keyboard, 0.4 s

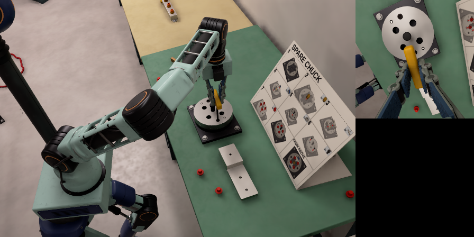R 35 838 820, 0 100 1, 99 0 17, 17. Base. Camera 1015, -9 75 66, 99 12 0

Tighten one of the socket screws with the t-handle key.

> a1 w2 e47 x17
